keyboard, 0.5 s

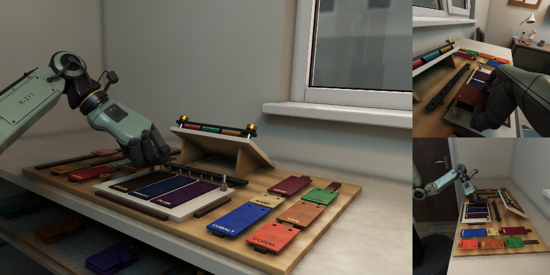R -126 211 745, 26 90 35, 80 0 -59, 29, tips 22 23 130, 22 89 131, 8 54 77, -13 51 69. Camera 277, 0 20 98, 100 -3 0

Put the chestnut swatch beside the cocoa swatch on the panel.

> a1 f13 s2 x15
